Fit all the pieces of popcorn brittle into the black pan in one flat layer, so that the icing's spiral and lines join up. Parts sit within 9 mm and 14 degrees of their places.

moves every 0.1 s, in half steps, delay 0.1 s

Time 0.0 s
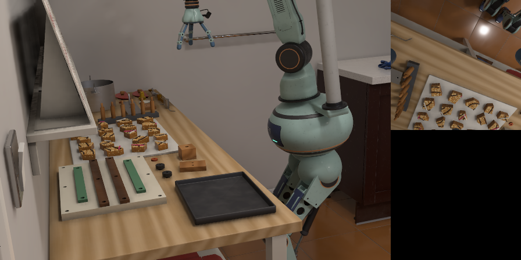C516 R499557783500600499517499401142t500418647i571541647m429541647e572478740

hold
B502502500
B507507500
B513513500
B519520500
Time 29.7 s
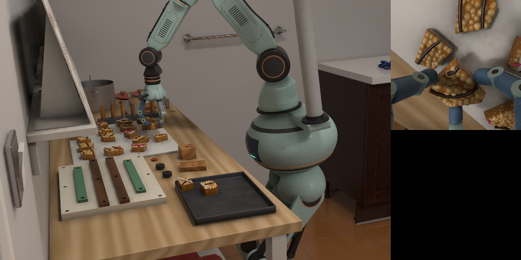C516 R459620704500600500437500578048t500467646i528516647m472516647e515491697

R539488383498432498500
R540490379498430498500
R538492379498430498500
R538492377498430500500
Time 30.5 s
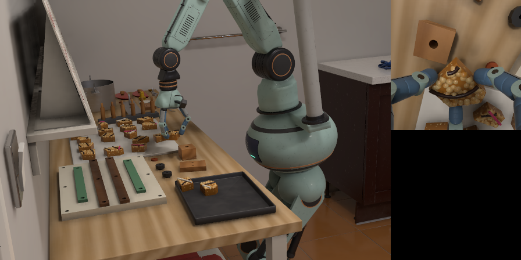C516 R477616651500600500402500482048t500467646i528516647m472516647e525487677

R540498375498428500500
R540500375498428500500
R538500377498428498500
R538500377498428498500
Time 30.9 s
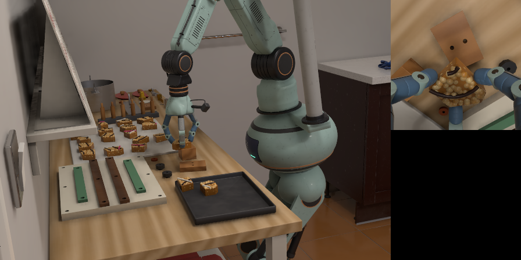C516 R486616624500600500426500433048t500467646i528516647m472516647e526489666

R538502377498430498500
R540504375498430500500
R540504377498430500500
R540504377498430498500
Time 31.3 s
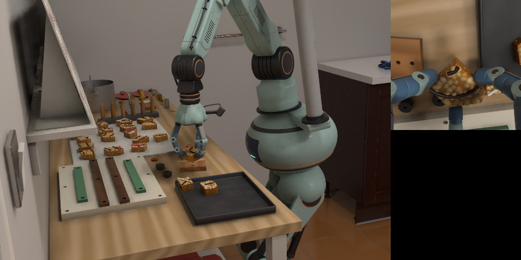C516 R494616597500600500471500404048t500467646i528516647m472516647e528495652

R538504377498430498500
R538506379498430500500
R540508379498430500500
R536510391498436500500
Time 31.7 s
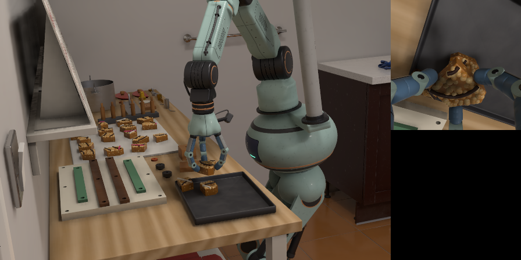C516 R503617570501600500524500403048t500467646i528516647m472516647e530506636

R531510404498444500500
R523510423498456500500
R518508444498468500500
R512506462498478500500
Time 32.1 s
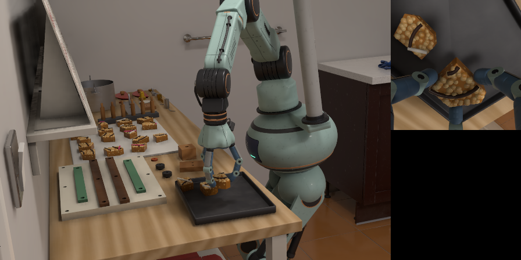C516 R509619553501600500556500417048t500467646i528516647m472516647e533516625

R507506475498486500500
hold
R502502498500498500500
hold
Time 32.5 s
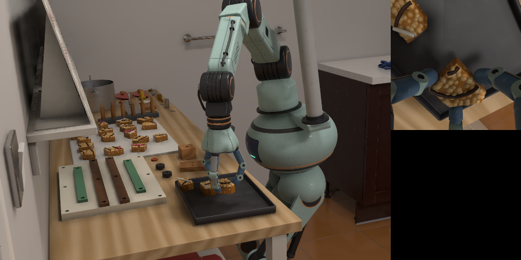C516 R510620549501600500562500421048t500467646i528516647m472516647e534518623

hold
R498512500
R496524502500500498500
R498530502
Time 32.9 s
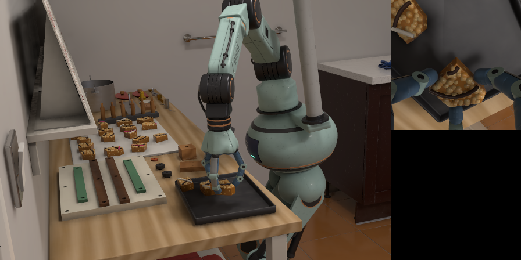C516 R510623550501600500562499422048t500467646i528516647m472516647e533520622

R498530500
R500530500
R500528500m504497499
R500520500
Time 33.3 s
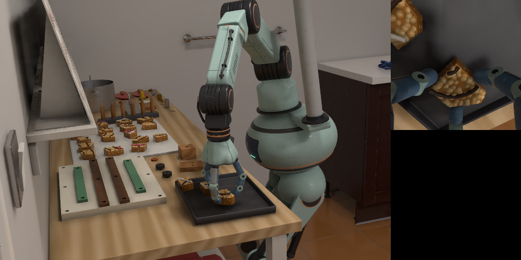C516 R510629550501600500562499422048t500467646i528516647m472516647e532523621

R500514500
hold
R500502500
hold
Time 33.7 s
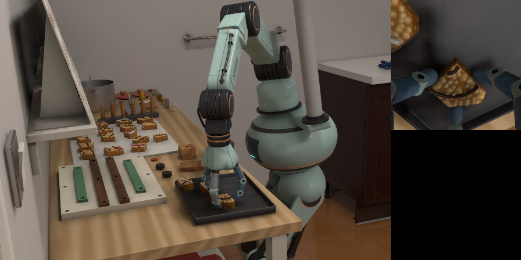C516 R510631550501600500562499421049t500467646i528516646m472515647e532524620

hold
Rt500501500i499499499m502499499
Rt500499500i499500500m501500500
Rt500498500i502501500m498501500
Rt500496500i503502500m497502500
hold
Rt500499500i503502500m496502500
Rm498502500
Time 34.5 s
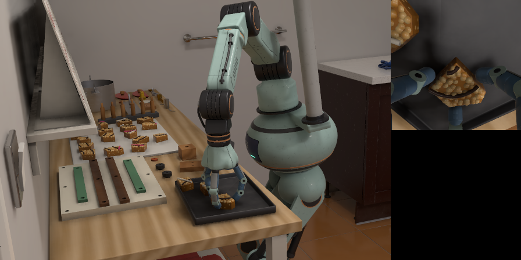C516 R510631550501600500562499421056t500463646i531518647m469517647e532524620

Rt500500501i501501500
R500496500
R500486500t500499500
R498474504
R495462511
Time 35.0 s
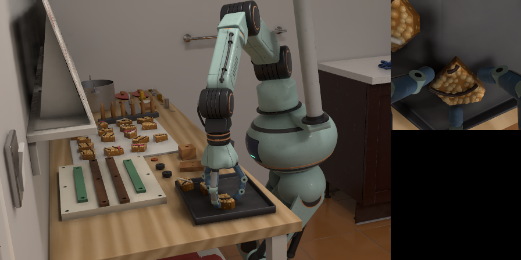C516 R509629550501600500562499421058t500463647i532519647m468519647e532522621

R485460528
R470468556502502500500
R455476582
R447480597500502500500
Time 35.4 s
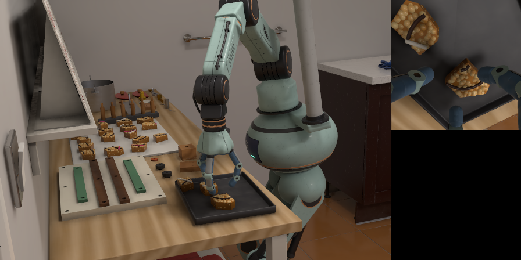C516 R505621559501600500561499421058t500463646i532519647m468519647e530513630

R444484605500504500500
R444488607
R442492607502502500500
R442492609502502500500
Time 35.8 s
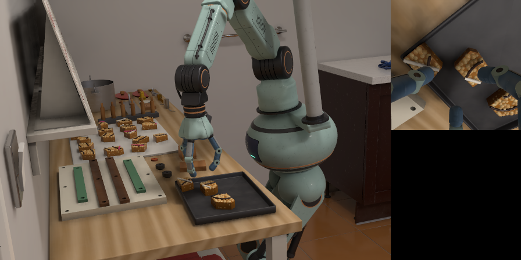C516 R492618582501600499560498420058t500463646i532519647m468519647e525502644

R442494607502504500500
R442496607
R442496607502502502500
R442498609502504502500
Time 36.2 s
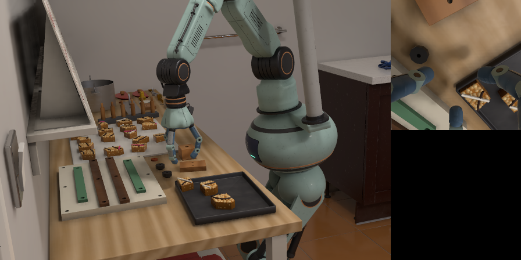C516 R479617606502600499558498418058t500463646i532519647m468519647e520497657

R442498609
R442500609502502500500
R442502607502504502500
R442502607502504502500
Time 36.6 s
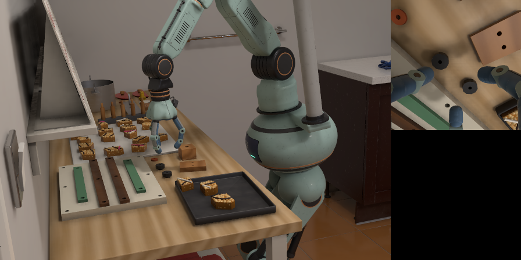C516 R467617630501600499556499417058t500463646i532519647m468519647e516495668

R442504607
R442506609502502500500
R447508601502504502500
R452508590502504502500
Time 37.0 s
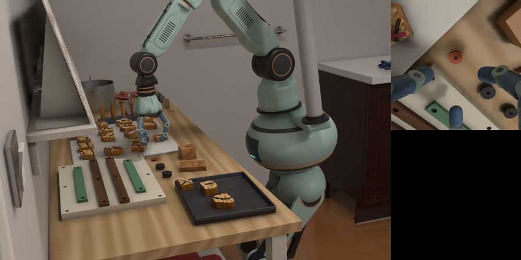C516 R454618654501600499554499416058t500463646i532519647m468519647e511496677

R459508577
R467510560
R477508541
R487506528
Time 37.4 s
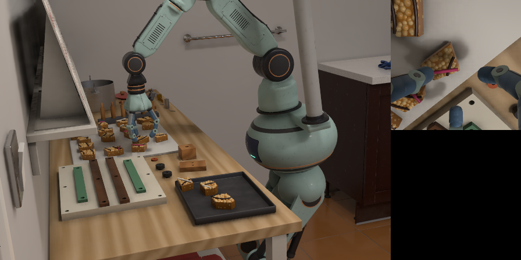C516 R446620669501600500553499415058t500463646i532519647m468519647e506498683

R492504515
R497502506500502502500
hold
hold
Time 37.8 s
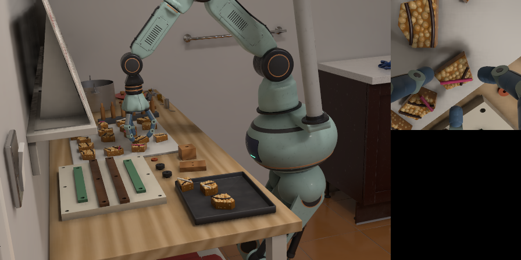C516 R444621672500600500552500415058t500463646i532519647m468519647e506499684

hold
R500518498t500502499i497498499m503498499
R502538498t500503499i496497499m505497499
R502540498t500501500i498499500m502499500
